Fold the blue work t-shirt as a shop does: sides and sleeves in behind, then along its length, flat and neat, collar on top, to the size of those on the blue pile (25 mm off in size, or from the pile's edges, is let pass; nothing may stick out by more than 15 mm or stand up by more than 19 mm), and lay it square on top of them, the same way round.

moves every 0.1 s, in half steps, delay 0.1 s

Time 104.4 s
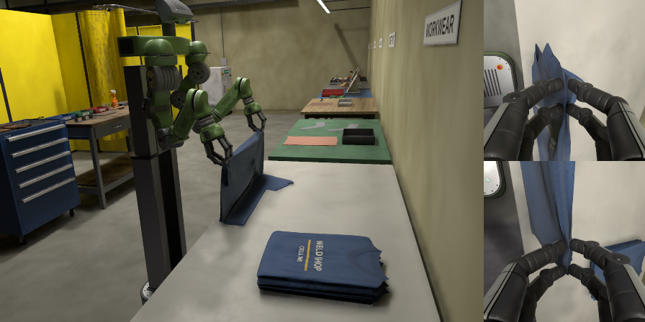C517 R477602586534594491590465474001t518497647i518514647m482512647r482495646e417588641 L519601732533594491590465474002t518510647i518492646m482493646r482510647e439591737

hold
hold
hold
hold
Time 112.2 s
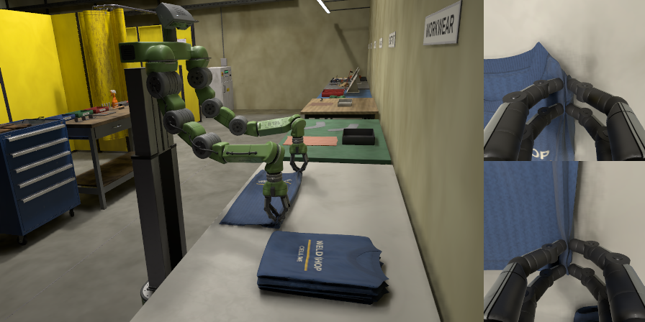C517 R528656571504600499596496472001t518496647i518513647m482512647r482495646e459592615 L570657717504600499596496472002t518510647i518491646m482493646r482510647e490594730

R521514493501500504500 L521514493501500504500
R519510494501500504500 L520510496501500504500
R517506494501500504500 L518508496501500504500
R516504497501500504500 L516504497501500504500
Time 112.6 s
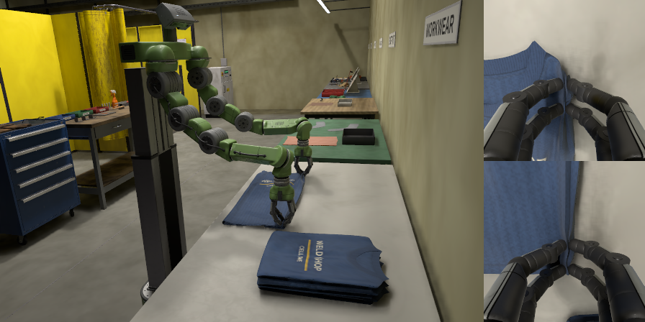C517 R533660570500600500596500472001t518496647i518513647m482512647r482495646e466586611 L575660715500600499596500472002t518510647i518491647m482493646r482510647e498589728

R514502497501500504500 L514502497503500503500
R512500497501500504500 L512500497
R508498498 L508500498500500502500
R504498499500500502500 L504500499
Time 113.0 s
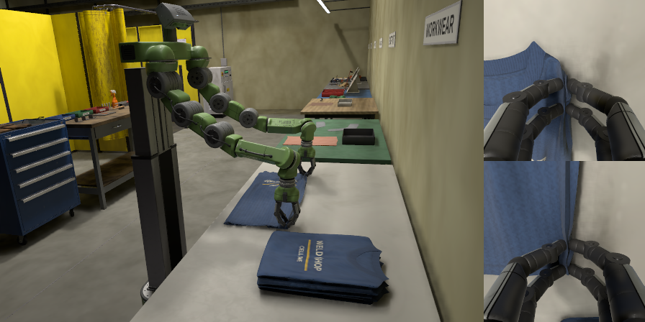C517 R536661569497600501596503472001t518496647i518513647m482512647r482495646e472580608 L578661714497600501596503472002t518510647i518491647m482493646r482510647e504584727

R500498500
L498498500
L498498500
hold
hold
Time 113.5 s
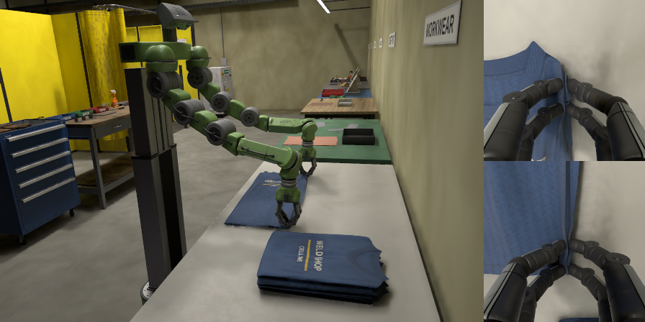C517 R537661569496600501596504472001t518496647i518513647m482512647r482495646e475577607 L579661714497600500596503472002t518510647i518491647m482493646r482510647e506582727

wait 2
L497498503
R495496503
L497498503
R495498503
hold
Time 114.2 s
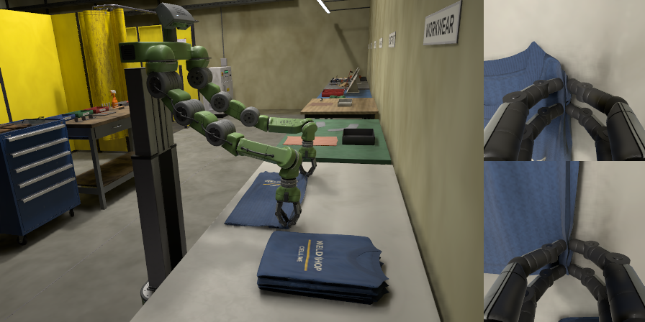C517 R536661569496600501596504472001t518496647i518513647m482512647r482495646e474577607 L579661714497600500596503472002t518510647i518491647m482493646r482510647e506582727

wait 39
R498498500 L498498502500500502500
R500498500 L500498502
R502498500500500502500 L502498502
R505498497 L504500501
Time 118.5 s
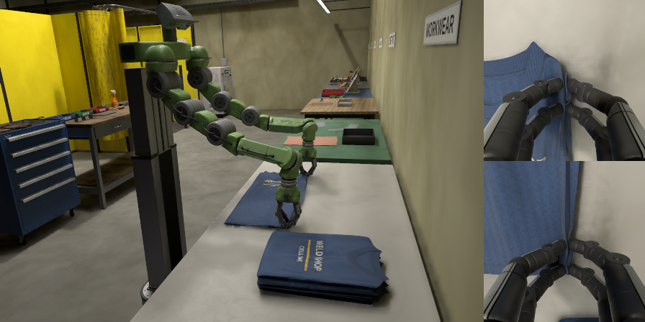C517 R537661569496600501596504472001t518496647i518513647m482512647r482495646e475577607 L579661714496600501596504472002t518510647i518491647m482493646r482509647e507581727

R504496499 L504500501502500502500
R502496500 L504498501
R498496502500500502500 L502498502
L500498502
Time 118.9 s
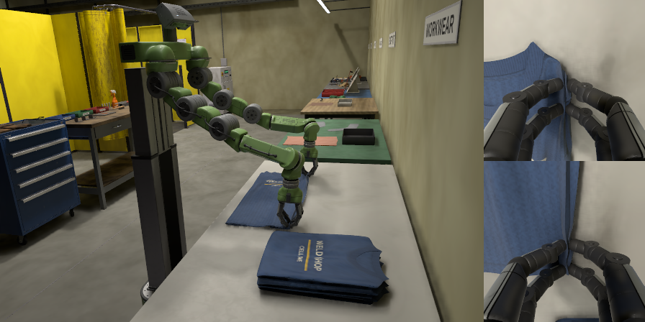C517 R538661568495600501596505472001t518496647i518513647m482512647r482495646e479571605 L581661714495600502596505472002t518510647i518491647m482493646r482509647e510578726

R495494503500500500500 L500498502
hold
hold
hold
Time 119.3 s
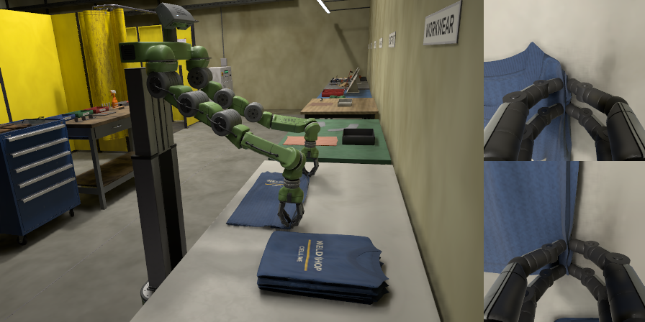C517 R539661568495600501596505472001t518496647i518513647m482512647r482495646e481567604 L582661714495600502596505473002t518510647i518491647m482493646r482509647e511576726

hold
hold
Rt500522486i500466480m500466479r500530480 L497498503500500502500t500478487i500532480m500531480r500468480
Rt500504494i500484491m500484491r500511492 Lt500493495i500513492m500512492r500486492
Rt500481499i500509498m500510498r500484499 Lt500514499i500487499m500486499r500512499
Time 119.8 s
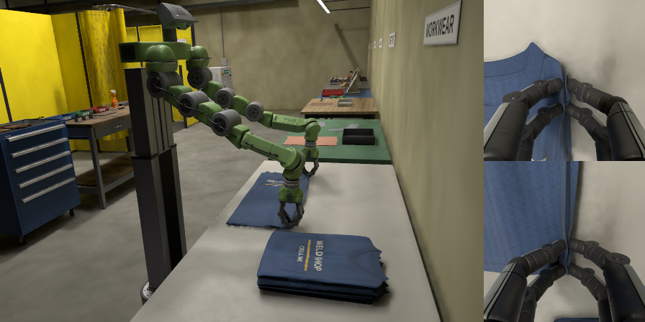C517 R539661568495600501596505472001t518496647i518513647m482512647r482495646e480567604 L582661714494600502596506473002t518510647i518491647m482493646r482510647e512576726

Rt500472500i500520500m500521499r500473500 Lt500522500i500476500m500474500r500523500
Rt500472500i500526501m500525500r500470501 Lt500524501i500472501m500471501r500527501
Rt500485500i500517501m500518501r500480501 Lt500514501i500481501m500476501r500518501
Rt500496500i500507500m500507500r500493500 Lt500504500i500493500m500491500r500507500
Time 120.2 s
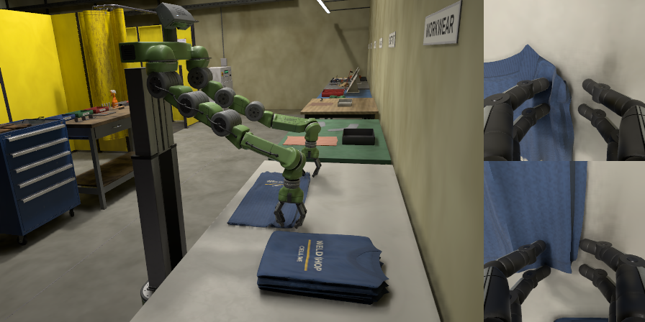C517 R539661568495600501596505472047t518468646i518530646m482530646r482470646e480567604 L582661714494600502596506473046t518532647i518470646m482470646r482530647e512575726

Ri500500501m500501501 Lm500500501
Li500501500m500503500r500499500
hold
Rm500499500
